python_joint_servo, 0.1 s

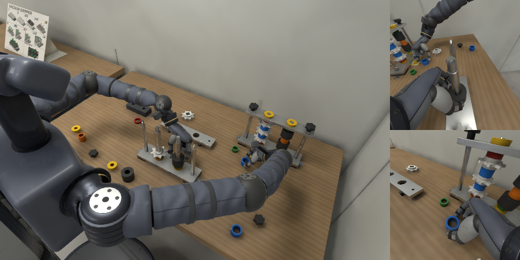R joints 85 39 -119 46 162 -46 -41, 672 -276 22, -20 44 -88, 91 41 0, 21, tips 15 20 124, 15 67 125, 7 45 63, -10 43 56, -22 42 51. L joints 79 23 -92 90 110 -47 -1, 452 -79 81, -45 -18 -87, -40 91 1, 27, tips 15 -17 124, 15 -74 125, 6 -45 63, -10 -43 56, -22 -42 51. Torso joints 644. Camera -29 -520 849, 58 44 -69, 64 -77 4
right.servo_j([1.486, 0.676, -2.074, 0.811, 2.829, -0.807, -0.724])
right.gripper.move(0.021)
right.move_thumb(0.015, 0.020, 0.124)
right.move_index(0.015, 0.067, 0.125)
right.move_middle(0.007, 0.045, 0.063)
right.move_ring(-0.010, 0.043, 0.056)
right.move_little(-0.022, 0.042, 0.051)
left.servo_j([1.377, 0.403, -1.606, 1.576, 1.914, -0.827, -0.026])
left.gripper.move(0.027)
left.move_thumb(0.015, -0.017, 0.124)
left.move_index(0.015, -0.074, 0.125)
left.move_middle(0.006, -0.045, 0.063)
left.move_ring(-0.010, -0.043, 0.056)
left.move_little(-0.022, -0.042, 0.051)
torso.move(0.644)

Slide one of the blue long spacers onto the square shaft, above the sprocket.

right.servo_j([1.485, 0.676, -2.072, 0.812, 2.827, -0.807, -0.722])
right.gripper.move(0.006)
right.move_thumb(0.016, 0.031, 0.122)
right.move_index(0.017, 0.058, 0.123)
right.move_middle(0.007, 0.044, 0.063)
right.move_little(-0.021, 0.041, 0.051)
left.gripper.move(0.028)
left.move_thumb(0.015, -0.016, 0.124)
left.move_index(0.015, -0.076, 0.125)
left.move_middle(0.007, -0.045, 0.063)
left.move_little(-0.021, -0.042, 0.051)
